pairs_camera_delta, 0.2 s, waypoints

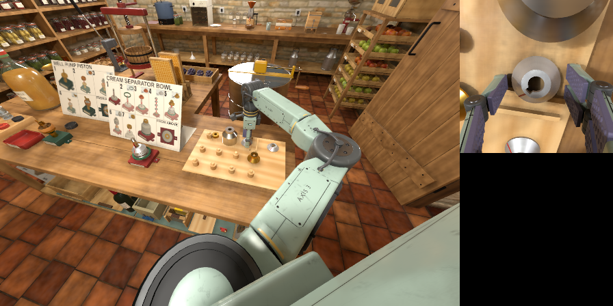R 86 -67 760, -1 69 73, 8 -72 69, 67. Base. Head -22 48. Camera 557, 0 -67 -74

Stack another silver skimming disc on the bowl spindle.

position x=+0 y=+3 z=+4 rotation rx=+0.1 ry=+0.1 rz=+0.0 | base forward=+0 left=+0 turn_left=+0.0 | head pan=+0.1 tilt=+0.0
